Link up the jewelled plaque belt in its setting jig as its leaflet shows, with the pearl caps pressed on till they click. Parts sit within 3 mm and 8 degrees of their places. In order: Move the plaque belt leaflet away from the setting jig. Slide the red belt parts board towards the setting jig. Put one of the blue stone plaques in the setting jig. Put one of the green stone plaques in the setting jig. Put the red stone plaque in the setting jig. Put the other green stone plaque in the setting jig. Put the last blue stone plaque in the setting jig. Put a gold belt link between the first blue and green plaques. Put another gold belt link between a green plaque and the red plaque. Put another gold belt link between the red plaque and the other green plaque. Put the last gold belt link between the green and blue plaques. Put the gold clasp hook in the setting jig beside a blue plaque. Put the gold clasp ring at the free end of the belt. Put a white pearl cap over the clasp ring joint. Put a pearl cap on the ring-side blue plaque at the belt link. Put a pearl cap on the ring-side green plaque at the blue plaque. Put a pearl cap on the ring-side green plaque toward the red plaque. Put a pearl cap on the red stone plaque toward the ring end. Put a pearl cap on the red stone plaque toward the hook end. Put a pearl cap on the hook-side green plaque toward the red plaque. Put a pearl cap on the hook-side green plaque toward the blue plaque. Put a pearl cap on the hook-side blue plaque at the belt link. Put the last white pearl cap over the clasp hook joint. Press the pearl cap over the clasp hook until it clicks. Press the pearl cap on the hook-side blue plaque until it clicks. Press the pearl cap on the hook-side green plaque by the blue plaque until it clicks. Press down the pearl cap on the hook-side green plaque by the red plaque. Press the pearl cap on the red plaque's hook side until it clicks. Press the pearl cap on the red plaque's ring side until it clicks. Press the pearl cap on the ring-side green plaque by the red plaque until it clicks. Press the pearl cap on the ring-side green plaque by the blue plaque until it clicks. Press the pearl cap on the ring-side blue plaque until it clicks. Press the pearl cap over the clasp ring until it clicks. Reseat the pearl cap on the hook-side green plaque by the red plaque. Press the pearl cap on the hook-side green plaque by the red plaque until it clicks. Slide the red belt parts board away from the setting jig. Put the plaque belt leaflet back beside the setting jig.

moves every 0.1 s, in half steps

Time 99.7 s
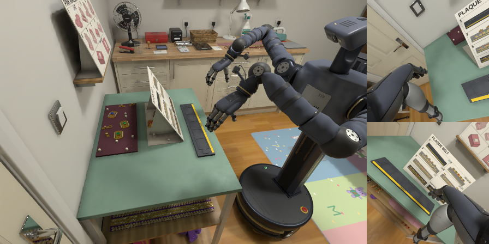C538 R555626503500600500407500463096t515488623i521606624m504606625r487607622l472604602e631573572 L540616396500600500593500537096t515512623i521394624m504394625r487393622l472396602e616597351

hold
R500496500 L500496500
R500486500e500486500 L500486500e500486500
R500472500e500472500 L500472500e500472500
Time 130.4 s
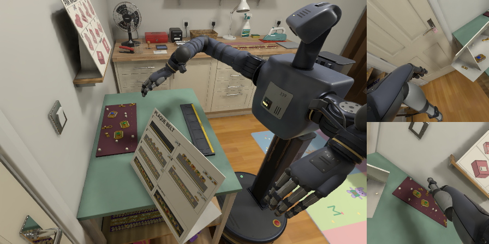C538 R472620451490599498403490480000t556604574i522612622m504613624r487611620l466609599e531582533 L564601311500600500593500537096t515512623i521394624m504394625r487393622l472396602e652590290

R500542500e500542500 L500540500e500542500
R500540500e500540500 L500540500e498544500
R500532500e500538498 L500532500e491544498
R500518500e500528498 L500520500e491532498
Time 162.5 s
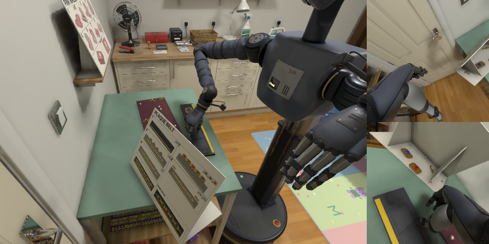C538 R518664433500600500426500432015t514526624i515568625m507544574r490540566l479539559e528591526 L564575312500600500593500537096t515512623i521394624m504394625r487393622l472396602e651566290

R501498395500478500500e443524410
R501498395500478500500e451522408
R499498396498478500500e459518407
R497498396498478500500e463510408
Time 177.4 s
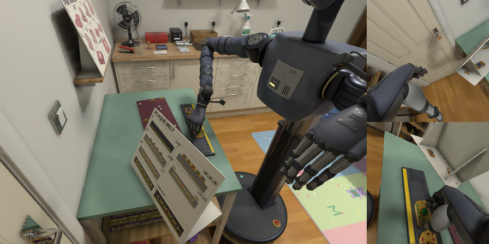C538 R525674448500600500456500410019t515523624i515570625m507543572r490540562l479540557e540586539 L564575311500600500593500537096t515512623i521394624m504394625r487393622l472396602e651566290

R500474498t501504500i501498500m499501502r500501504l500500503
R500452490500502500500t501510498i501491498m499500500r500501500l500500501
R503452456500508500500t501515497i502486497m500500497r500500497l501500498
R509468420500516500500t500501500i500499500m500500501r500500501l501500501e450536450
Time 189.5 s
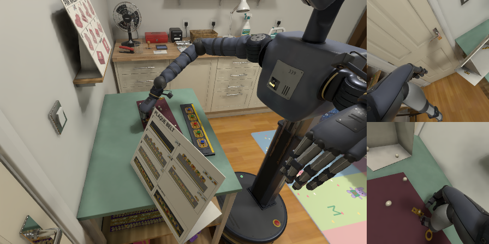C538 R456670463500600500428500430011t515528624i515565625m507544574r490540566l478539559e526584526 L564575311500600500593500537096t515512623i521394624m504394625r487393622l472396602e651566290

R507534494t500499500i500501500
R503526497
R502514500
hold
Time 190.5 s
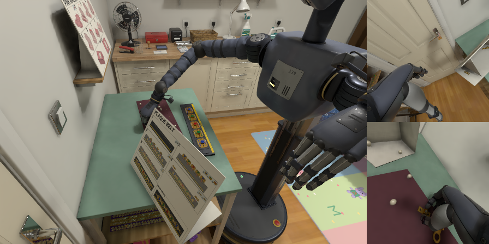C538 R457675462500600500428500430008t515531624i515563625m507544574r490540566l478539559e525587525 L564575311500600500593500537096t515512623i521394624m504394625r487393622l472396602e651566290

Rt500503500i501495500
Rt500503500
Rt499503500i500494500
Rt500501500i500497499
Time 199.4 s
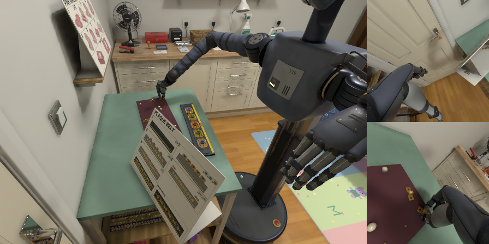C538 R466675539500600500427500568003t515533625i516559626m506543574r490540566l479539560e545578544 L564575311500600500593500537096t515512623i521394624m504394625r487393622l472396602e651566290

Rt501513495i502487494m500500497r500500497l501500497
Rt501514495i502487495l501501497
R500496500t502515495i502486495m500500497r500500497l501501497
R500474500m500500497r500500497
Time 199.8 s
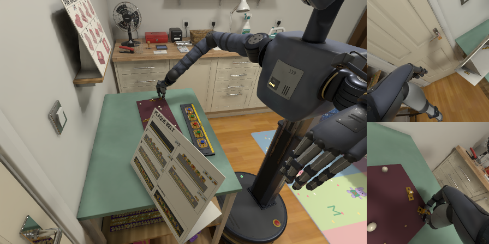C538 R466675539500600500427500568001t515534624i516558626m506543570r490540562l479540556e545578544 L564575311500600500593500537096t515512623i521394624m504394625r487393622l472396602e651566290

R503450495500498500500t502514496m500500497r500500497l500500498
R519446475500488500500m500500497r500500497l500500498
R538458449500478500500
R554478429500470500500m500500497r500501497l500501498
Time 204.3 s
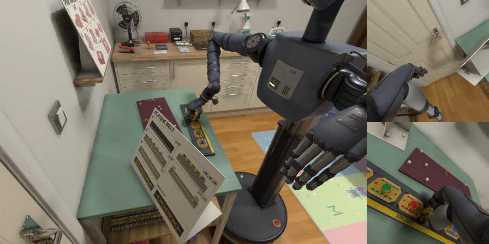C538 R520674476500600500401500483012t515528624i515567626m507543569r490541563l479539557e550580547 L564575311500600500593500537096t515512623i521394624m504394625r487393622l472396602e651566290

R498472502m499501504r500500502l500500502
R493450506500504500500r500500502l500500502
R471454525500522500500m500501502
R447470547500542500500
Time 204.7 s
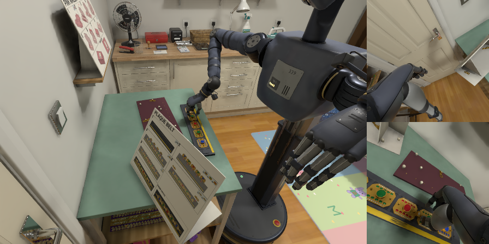C538 R518666478500600500401500490012t515527625i515566625m506543573r490540565l479539559e553575549 L564575311500600500593500537096t515512623i521394624m504394625r487393622l472396602e651566290

R428484563500556500500m500500501
R419494569500560500500
R416500572500562500500
R418500572500562500500
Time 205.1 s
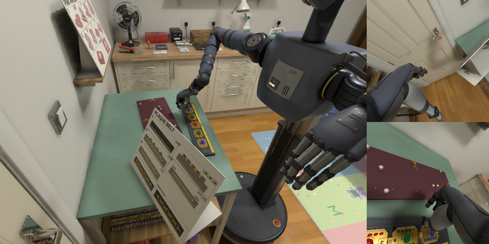C538 R501665493500600500405500532012t515527625i515566625m506543574r490540566l479539559e552574549 L564575312500600500593500537096t515512623i521394624m504394625r487393622l472396602e651566290

R418498572500562500500
R418498572502560500500
R418500572502560502500
R420500571502562502500
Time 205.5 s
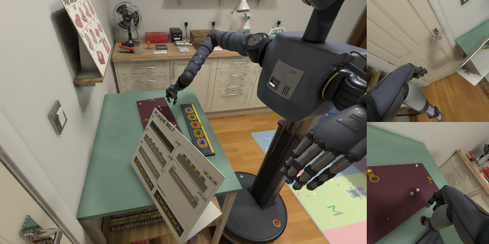C538 R484664508500600500429500570012t515527625i515566625m506543574r490540566l479539559e547578545 L564575311500600500593500537096t515512623i521394624m504394625r487393622l472396602e651566290

R418498572500562500500e459522470
R418498572500562500500e453524463
R418498572502560502500e449530456
R423500566502558500500e448532450
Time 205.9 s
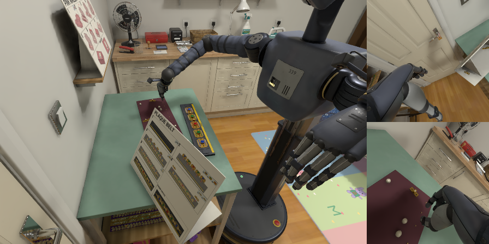C538 R466664523500600499467501594012t515527625i515566625m506543574r490540566l479539559e538583538 L564575311500600500593500537096t515512623i521394624m504394625r487393622l472396602e651566290

R436500555502548500500e450526450
R454500541502534502500
R476500522502518502500
R493498508
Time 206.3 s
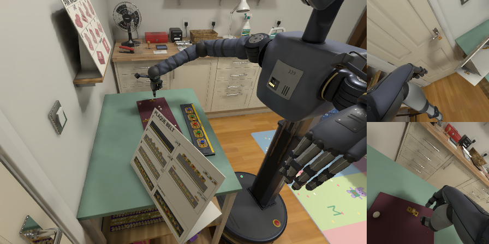C538 R456664532501600500494500600012t515528625i515566625m506543574r490540566l479539559e530588530 L564575311500600500593500537096t515512623i521394624m504394625r487393622l472396602e651566290

hold
hold
R490518500
R480536500
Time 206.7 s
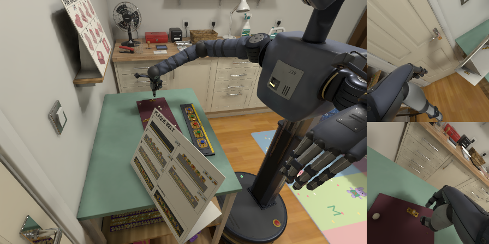C538 R455665532500600500494500600012t515528625i515566625m506543574r490540566l479539559e529588529 L564575312500600500593500537096t515512623i521394624m504394625r487393622l472396602e651566290

R479542498
R485538499
R494532499
R498524500
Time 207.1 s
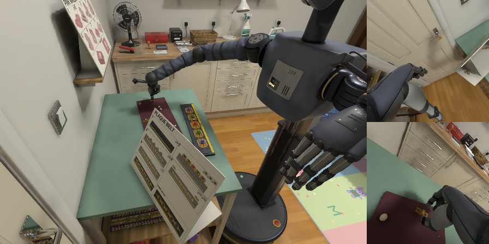C538 R452674532501600500494500600012t515528625i515566625m506543574r490540566l479539559e526593523 L564575311500600500593500537096t515512623i521394624m504394625r487393622l472396602e651566290

R498514500
hold
hold
hold
Rt500506500i500496500
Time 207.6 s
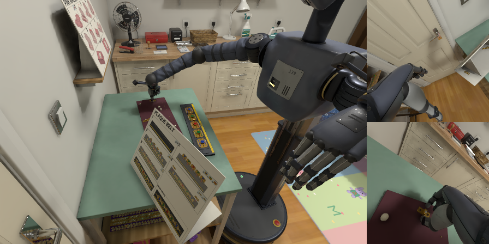C538 R452675532500600500494500600012t515528624i515566625m506543574r490540566l479539559e526594522 L564575311500600500593500537096t515512623i521394624m504394625r487393622l472396602e651566290

hold
Ri500496500
Rt500506499i500496500
Rt500505500i500496500
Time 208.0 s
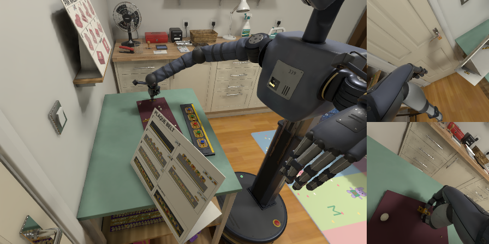C538 R452675532500600500494500600005t515533625i515562625m506543574r490540566l479539559e526594522 L564575311500600500593500537096t515512623i521394624m504394625r487393622l472396602e651566290

Ri500496500
Rt501502499i501497499
Rt501507497i501492497m500500498r500500498l500500499
Rt501512495i502488495m500500497r500500497l501500497
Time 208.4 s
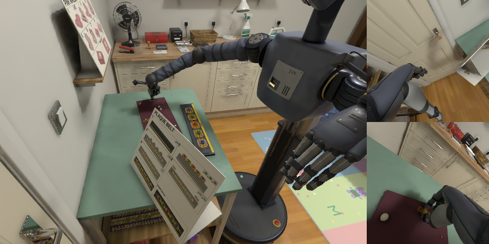C538 R452675532500600500494500600002t515534624i516560625m506543574r490540565l479539559e526594522 L564575311500600500593500537096t515512623i521394624m504394625r487393622l472396602e651566290

Rm500500497
R502486500t501513496m500500497r500500497
R502462500m500500497r500500497l500500498
R510446490500492500500m500500497l500500498
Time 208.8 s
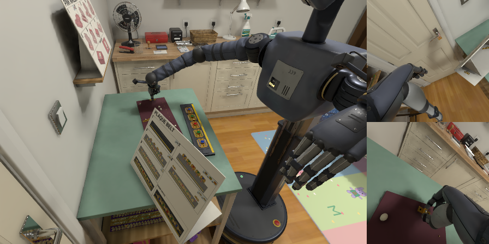C538 R452672532500600500494500600001t514535624i516559625m506544570r490540562l479539556e526593524 L564575311500600500593500537096t515512623i521394624m504394625r487393622l472396602e651566290

R529450467500478500500t502512496m500500497r500500497l500501498
R549468444500464500500
R564486430500454500500i502488496m500500497r500501497l500501498
R569496423498450500500
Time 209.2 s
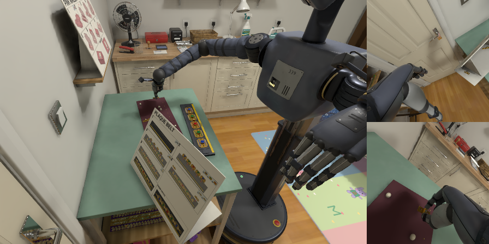C538 R459665524500600501475499597001t515536624i516559625m506544567r490540559l479540554e534586534 L564575312500600500593500537096t515512623i521394624m504394625r487393622l472396602e651566290

R570502421498448498500m500500497l500501498
R570502419500448498500m500500497r499501499e526480525
R570502419500448498500e521480520
R568500419498448498500
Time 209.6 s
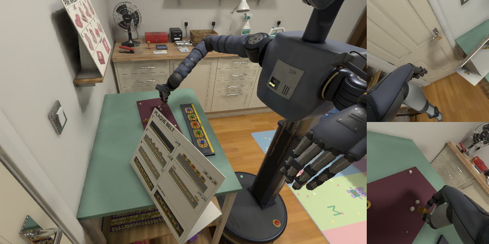C538 R476665505500600501437499577001t515536624i516559625m506544563r490542557l478541552e540582540 L564575311500600500593500537096t515512623i521394624m504394625r487393622l472396602e651566290

R570500421500448498500m500501499r500501499
R570500421500448500500
R570502421498450500500
R569502421498450498500
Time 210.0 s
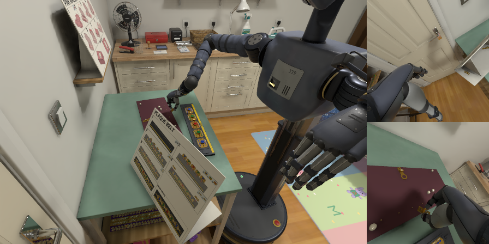C538 R491665488500600500412499548002t515536624i516559625m506545562r490542556l478541551e543582542 L564575311500600500593500537096t515512623i521394624m504394625r487393622l472396602e651566290

R569500421500448498500
R569500421500448500500
R570500421500448500500
R569500421498448500500e489516486
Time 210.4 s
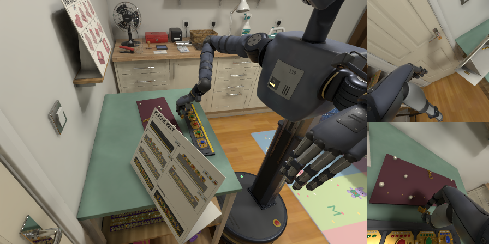C538 R505665471500600501401500512002t515536624i516559625m506545562r490542556l478541551e543584541 L564575311500600500593500537096t515512623i521394624m504394625r487393622l472396602e651566290

R569502421498448498500e484516485
R555508434500458498500
R538518457500474500500
R520520479500486500500
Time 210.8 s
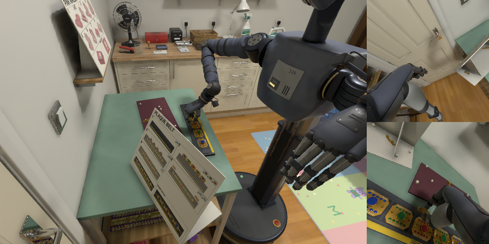C538 R517666457500600500402500482002t515536624i516559625m506545562r490542556l478541551e539589538 L564575311500600500593500537096t515512623i521394624m504394625r487393622l472396602e651566290

R507512492
hold
R500500502
hold
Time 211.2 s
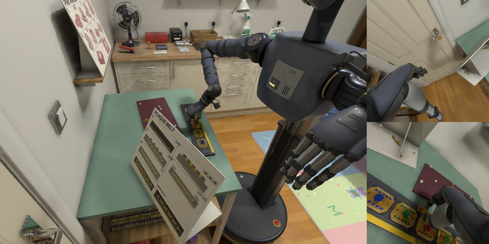C538 R518668456500600500402500479002t515536624i516559625m506545562r490542556l478541551e539590537 L564575312500600500593500537096t515512623i521394624m504394625r487393622l472396602e651566290

R507502503498506500500
R519504504498516500500
R528506506500516500500
R528506506
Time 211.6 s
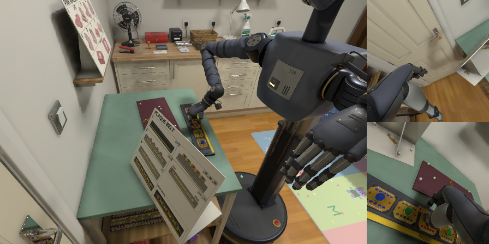C538 R521668457500600499401500486002t515536624i516559625m506545562r490542556l478541551e539592537 L564575311500600500593500537096t515512623i521394624m504394625r487393622l472396602e651566290

R519508504500502500500
R509512502
R502514500
R500514500
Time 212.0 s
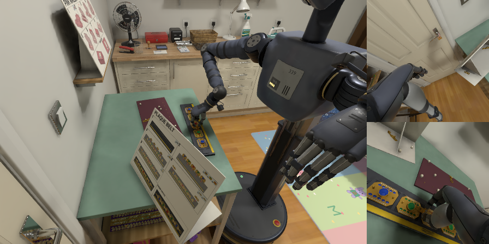C538 R524671458500600500401500488002t515536624i516559625m506545562r490542556l478541551e540594536 L564575311500600500593500537096t515512623i521394624m504394625r487393622l472396602e651566290

R500514500
R500514500
R500512500
hold
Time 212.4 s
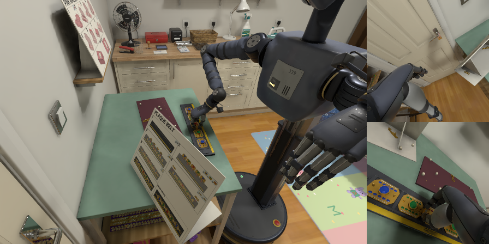C538 R524674458500600500401500488002t515536624i516559625m506545562r490542556l478541551e540595536 L564575311500600500593500537096t515512623i521394624m504394625r487393622l472396602e651566290

hold
hold
Rt501506498i501494498
Rt500499500i500499500
Rt500499500i500502500
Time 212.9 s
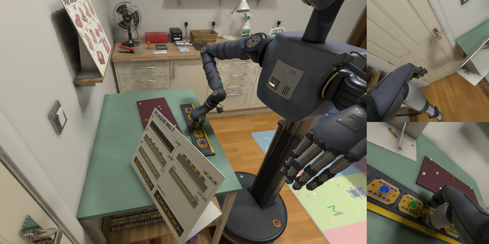C538 R524674458500600500401500488003t515534624i516560625m506545562r490542556l478541551e540595536 L564575311500600500593500537096t515512623i521394624m504394625r487393622l472396602e651566290

Rt500498500i500503500
Rt500497500i500504500
hold
Rt500496500m500499503r500499502l500499502
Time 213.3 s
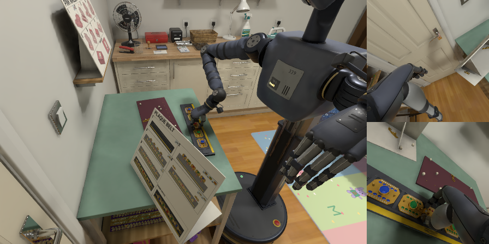C538 R524674458500600500401500488008t515531624i516564625m506545562r490542556l478541551e540595536 L564575311500600500593500537096t515512623i521394624m504394625r487393622l472396602e651566290

Rm500499504r500499504
R500488500i499501500m500499508r500499503l500498505
R500468500t500499500r500499506l500499504
R500456500m500500504
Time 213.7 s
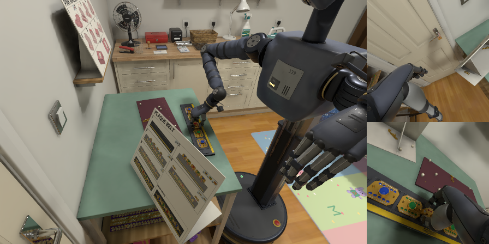C538 R524671458500600500401500488011t515529624i515565625m507543570r490541561l478539556e540594536 L564575311500600500593500537096t515512623i521394624m504394625r487393622l472396602e651566290

R500456500m500500502r500499504l501500502
R500468500m500500502r500500502l501500502
Rr500500502
Rm500500502l500500502
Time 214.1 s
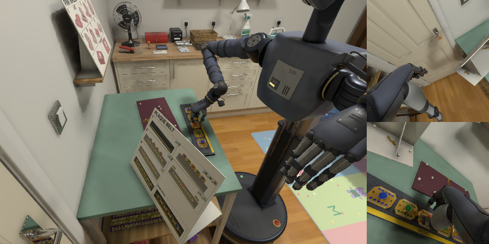C538 R524664458500600500401500488011t514529624i515566625m507543572r490540565l479539558e540591538 L564575311500600500593500537096t515512623i521394624m504394625r487393622l472396602e651566290

R500500500m500500502
hold
Rt505501501i500504501m499500502
Rt528512498i499523500m499502517r500499505l501500501
Rt546532485i501549492m497527545r498509535l500500516
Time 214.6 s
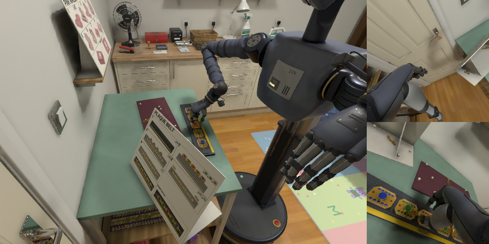C538 R524664458500600500401500488012t523531625i515572626m506543578r490540567l478539560e540591538 L564575311500600500593500537096t515512623i521394624m504394625r487393622l472396602e651566290

Rt546549469i505563479m496578545r494551554l493521540
Rt522557457i510550476m496606509r493595532l482563537
Rt497548462i509528481m501582484r494595497l480578512
Rt486529477i507512490r498557477l487561486
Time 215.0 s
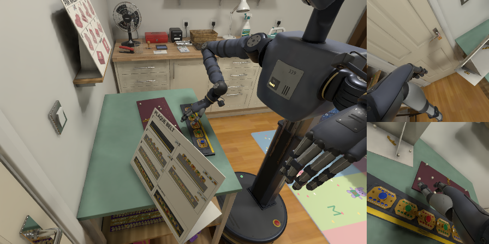C538 R524664458500600500401500488033t568592582i523637603m502643611r483625614l463594604e540591538 L564575311500600500593500537096t515512623i521394624m504394625r487393622l472396602e651566290

Rt493509492i504503497m502507494l497522488
Rt493499505i503493507m501481513r500497502l500506494
Rt494489513i502481516m501424519r503448520l502484510
Rt486482517i502477517m501394482r506405495l511440510
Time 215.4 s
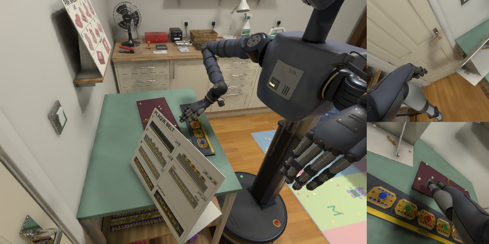C538 R524664458500600500401500488014t555599581i527633607m505624622r483629613l460615592e540591538 L564575311500600500593500537096t515512623i521394624m504394625r487393622l472396602e651566290

Rt480481514i502483511m501416445r507407455l517420479
Rt482488508i501489506m501463445r506450437l514441455
Rt490492503i500492504l509478459
Rt496497499m500500493
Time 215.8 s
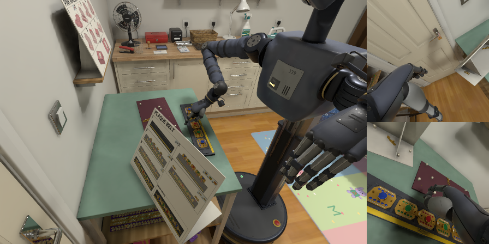C538 R524664458500600500401500488000t534581595i529614620m506540568r490537563l477537561e540591538 L564575311500600500593500537096t515512623i521394624m504394625r487393622l472396602e651566290

Rt499497500m500501495r500500496l501501495
R505500487500502500500l500500496
R513500464497502503500i500499500m500500498e476530466
R523500436493504506500t499499500
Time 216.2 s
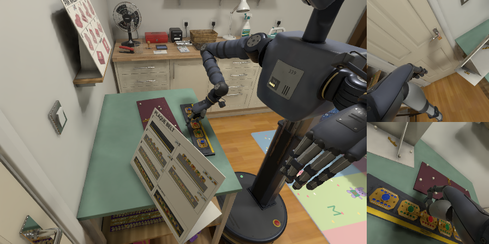C538 R525664454499600499401499489000t533578594i529610622m506541564r490537559l478537555e538594535 L564575312500600500593500537096t515512623i521394624m504394625r487393622l472396602e651566290

R530502413491504506500
R537504401491504506500
R537504398489506507500e474588393
R539504397489506507500e483582387
